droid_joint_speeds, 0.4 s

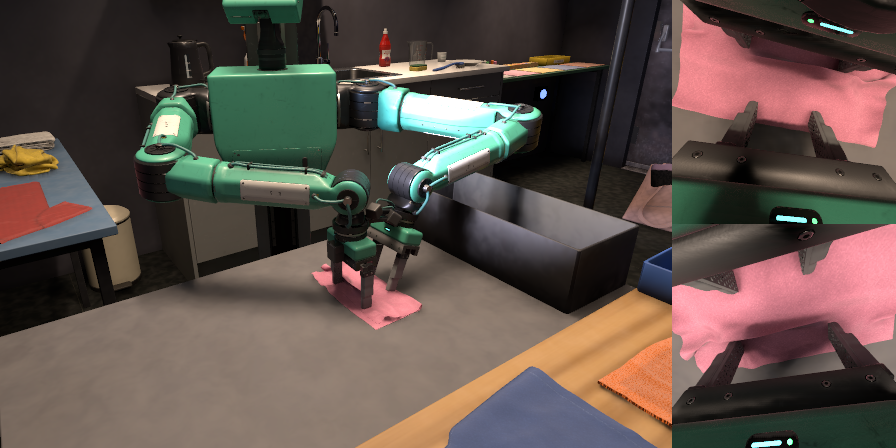R joints 84 -2 -91 74 85 -87 -38, 574 142 14, -1 0 -100, 91 41 -1, 100. L joints 85 58 -96 117 83 -62 -3, 541 209 16, 16 -31 -94, -88 -47 0, 60. Torso joints 450. Base. Camera 1437 32 534, -91 9 -40, 10 99 -2

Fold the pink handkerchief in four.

[0.00, 0.01, 0.00, 0.00, 0.00, 0.00, -0.01, 0.09, 0.00, 0.00, 0.00, 0.00, 0.00, 0.00, 0.00, 0.45, -0.001, 0.000, 0.000, 0.000]
